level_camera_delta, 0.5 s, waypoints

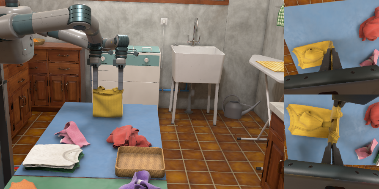R -245 513 1769, 0 99 -14, 0 -14 -99, 5. L -104 512 1769, 0 99 -14, 0 -14 -99, 6. Base. Camera 1476, 1 30 95, 100 -3 0

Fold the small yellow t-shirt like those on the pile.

R500500474500500500502 L500500475500500500501 B500519500
